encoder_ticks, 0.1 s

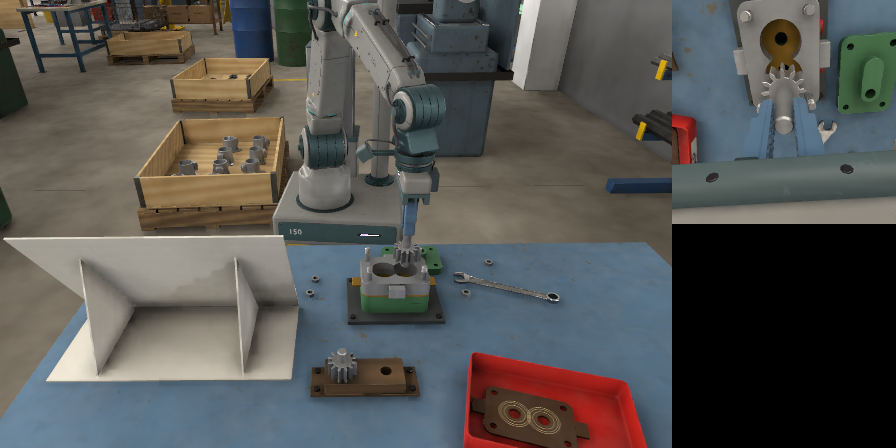R joints -18 15 12 104 -4 62 115, 466 214 184, 0 -1 -100, -99 -11 0, 16. Torso joints 451. Base. Camera 1234 164 635, -86 -10 -51, -11 99 -1
1846,2217,2186,3227,2003,2754,3360,16,451,0,0,2048

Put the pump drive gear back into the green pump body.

1844,2231,2183,3246,2000,2721,3362,0,451,0,0,2048
